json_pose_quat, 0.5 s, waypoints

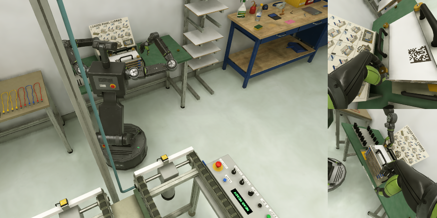R 339 -267 1171, 1 1 -100, 43 90 1, 46, tips 15 16 124, 21 78 125, 4 78 125, -13 78 122, -28 80 109. L 521 127 1019, 1 0 -100, -81 59 -1, 19, tips 20 -32 124, 17 -67 125, 4 -65 126, -13 -59 121, -28 -61 110. Base. Camera -1539 -605 2442, 68 6 -73, 8 -100 -1
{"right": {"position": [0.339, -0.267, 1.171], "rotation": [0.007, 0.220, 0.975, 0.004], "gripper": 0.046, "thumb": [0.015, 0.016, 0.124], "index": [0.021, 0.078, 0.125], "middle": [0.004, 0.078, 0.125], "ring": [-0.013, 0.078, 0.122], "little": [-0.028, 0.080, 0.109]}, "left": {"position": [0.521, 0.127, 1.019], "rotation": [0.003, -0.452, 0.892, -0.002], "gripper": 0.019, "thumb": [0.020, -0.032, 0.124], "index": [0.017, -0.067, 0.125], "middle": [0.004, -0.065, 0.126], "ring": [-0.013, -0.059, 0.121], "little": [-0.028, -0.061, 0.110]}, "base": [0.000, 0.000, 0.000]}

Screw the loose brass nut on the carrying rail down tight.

{"right": {"position": [0.339, -0.266, 1.172], "rotation": [0.007, 0.220, 0.975, 0.003], "gripper": 0.047, "thumb": [0.014, 0.016, 0.125], "index": [0.021, 0.077, 0.125]}, "left": {"position": [0.521, 0.129, 1.020], "rotation": [0.004, -0.407, 0.913, -0.002], "gripper": 0.004, "thumb": [0.014, -0.069, 0.104], "index": [0.020, -0.039, 0.115], "middle": [0.005, -0.048, 0.119]}}
